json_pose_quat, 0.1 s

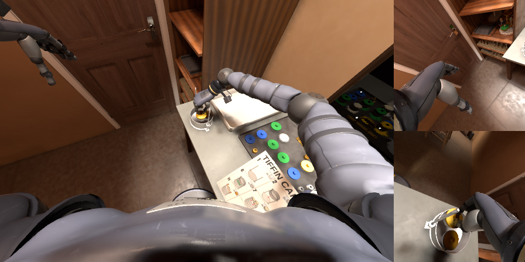R 562 -25 923, -1 1 -100, -19 98 1, 2, tips 15 35 124, 16 58 126, 7 45 63, -10 43 56, -22 41 51. L 480 401 1242, 0 0 -100, -100 0 0, 96, tips 15 12 123, 21 -106 124, 4 -106 125, -13 -107 122, -28 -104 102. Base. Camera 118 0 1484, 51 0 -86, 0 -100 0
{"right": {"position": [0.562, -0.025, 0.923], "rotation": [0.003, 0.093, -0.996, -0.004], "gripper": 0.002, "thumb": [0.015, 0.035, 0.124], "index": [0.016, 0.058, 0.126], "middle": [0.007, 0.045, 0.063], "ring": [-0.010, 0.043, 0.056], "little": [-0.022, 0.041, 0.051]}, "left": {"position": [0.480, 0.401, 1.242], "rotation": [0.000, 0.707, -0.707, 0.000], "gripper": 0.096, "thumb": [0.015, 0.012, 0.123], "index": [0.021, -0.106, 0.124], "middle": [0.004, -0.106, 0.125], "ring": [-0.013, -0.107, 0.122], "little": [-0.028, -0.104, 0.102]}, "base": [0.000, 0.000, 0.000]}

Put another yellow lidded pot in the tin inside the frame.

{"right": {"position": [0.563, -0.027, 0.910], "gripper": 0.000, "thumb": [0.016, 0.047, 0.120], "index": [0.017, 0.046, 0.121], "ring": [-0.010, 0.042, 0.056], "little": [-0.022, 0.042, 0.051]}}
